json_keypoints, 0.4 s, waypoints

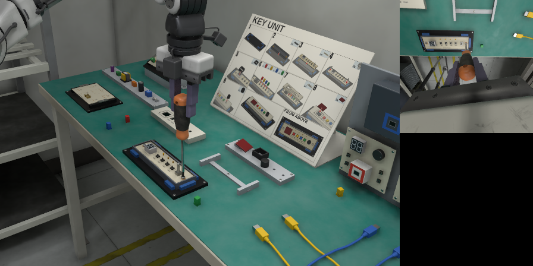R 565 -259 198, -3 -1 -100, 24 -97 0, 31. Base. Camera 101 -936 602, 52 70 -49, 81 -59 2
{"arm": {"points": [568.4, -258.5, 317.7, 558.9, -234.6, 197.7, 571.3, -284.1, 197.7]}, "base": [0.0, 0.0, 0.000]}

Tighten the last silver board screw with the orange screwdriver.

{"arm": {"points": [567.6, -260.0, 314.7, 578.3, -242.7, 194.6, 551.6, -274.8, 194.8]}}
